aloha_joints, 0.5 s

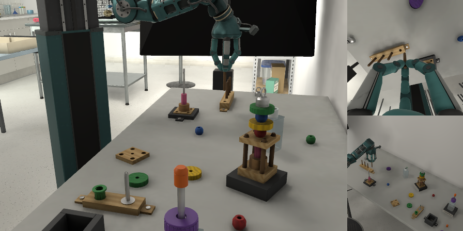R joints -29 18 90 28 -80 136, 446 262 150, 0 0 -100, -26 -97 0, 4, tips 0 -10 152, 9 5 152, -9 5 152. Torso joints 811. Base. Camera 1193 -589 372, -72 61 -33, 65 76 -1
[-0.505, 0.315, 1.575, 0.495, -1.389, 2.373, 0.03, 0.000, -0.010, 0.152, 0.009, 0.005, 0.152, -0.009, 0.005, 0.152, 0.811, 0.000, 0.000, 0.000]

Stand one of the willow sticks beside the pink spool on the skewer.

[-0.311, 0.211, 1.816, 0.421, -1.461, 2.545, 0.00, 0.000, -0.002, 0.147, -0.002, -0.002, 0.146, 0.002, -0.002, 0.145, 0.811, 0.000, 0.000, 0.000]
